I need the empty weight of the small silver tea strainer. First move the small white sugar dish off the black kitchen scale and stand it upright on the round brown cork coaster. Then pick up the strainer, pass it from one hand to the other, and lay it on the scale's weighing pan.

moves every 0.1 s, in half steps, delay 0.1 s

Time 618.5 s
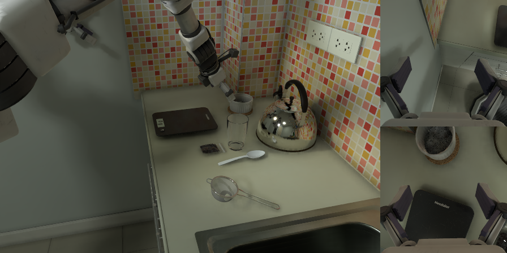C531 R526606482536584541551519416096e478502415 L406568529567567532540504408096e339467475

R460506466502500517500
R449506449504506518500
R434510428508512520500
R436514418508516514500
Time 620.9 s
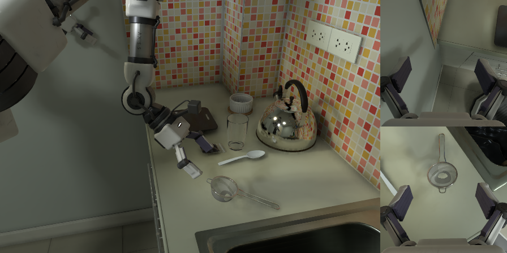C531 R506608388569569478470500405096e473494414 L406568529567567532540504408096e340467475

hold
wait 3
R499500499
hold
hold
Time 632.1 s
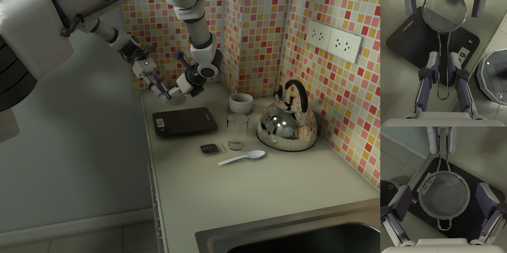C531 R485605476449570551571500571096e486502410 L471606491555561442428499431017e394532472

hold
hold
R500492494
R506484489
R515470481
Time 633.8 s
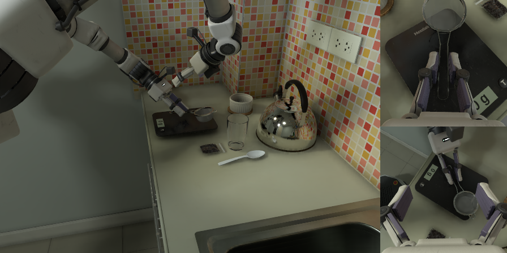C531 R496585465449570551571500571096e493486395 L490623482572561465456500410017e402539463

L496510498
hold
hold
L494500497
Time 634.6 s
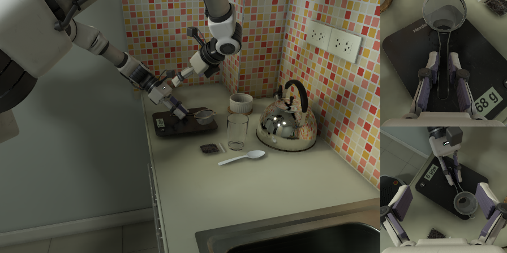C531 R496585465449570551571500571096e493486395 L490625482572560466457501410017e402543462

R496498501
hold
R494496500
hold
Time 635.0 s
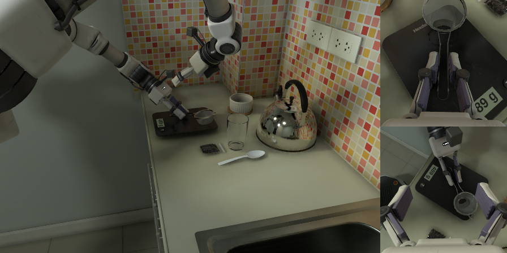C531 R496585465449570551571500571096e493486396 L490625482572560466457501410017e402543462

hold
hold
L496498498500500500500
hold
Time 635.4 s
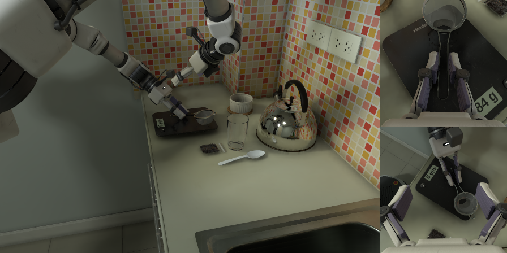C531 R495585465449570551571500571096e493486395 L490625482572560466457501410017e402543462

hold
hold
L494498497500500500528
hold
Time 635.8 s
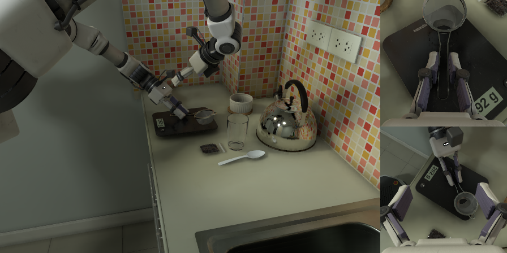C531 R495585465449570551571500571096e493486395 L490625482572560466457500410017e402543462

hold
hold
hold
hold
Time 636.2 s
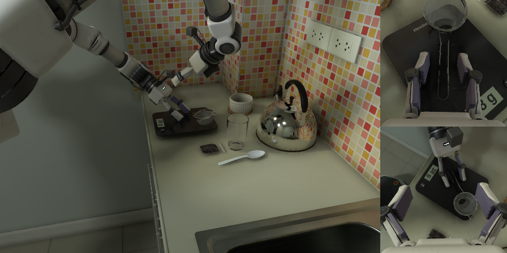C531 R495585465449570551571500571096e493486395 L490625482572560466457500410045e402543462

hold
L490492498
L484482501
L476466506
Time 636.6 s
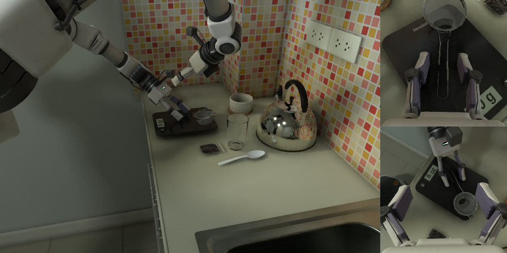C531 R495585465449570551571500571096e493486395 L489625482572560466457500410045e402542463

L467452512
L459440515
L453434517500500500540
L456434517500502500540
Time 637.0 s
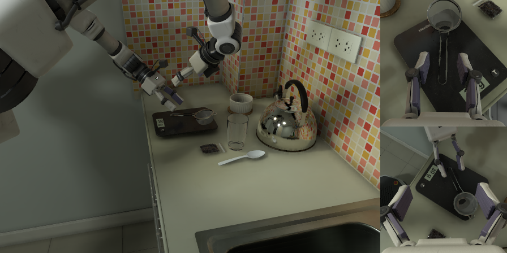C531 R495585465449570551571500571096e493486395 L483615485573560466457501410045e401529465

L460440516499502501540
L469454511499502501527
L477468508
L487482504
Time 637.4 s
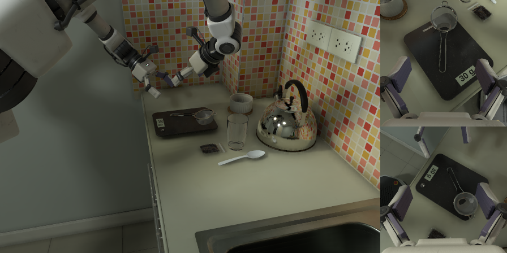C531 R495585465449570551571500571096e493486395 L476604488572560466457501410096e399515466

hold
hold
hold
hold
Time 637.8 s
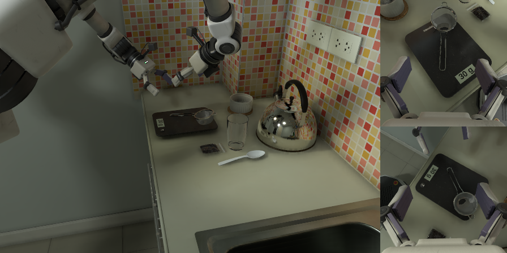C531 R495585465449570551571500571096e493486395 L476603489572560466457500410096e398513467

hold
hold
L496498498
hold
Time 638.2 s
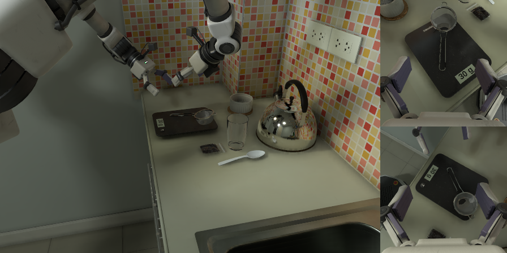C531 R495585465449570551571500571096e493486395 L476603489572560466457500410096e398513467

hold
hold
hold
hold
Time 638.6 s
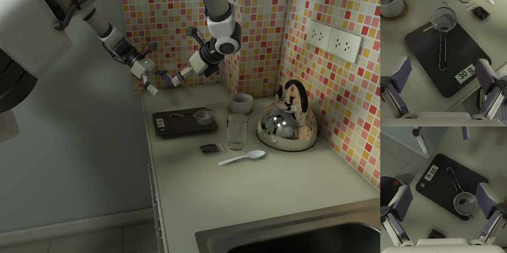C531 R495585465449570551571500571096e493486395 L476603489572560466457500410096e398513467

done
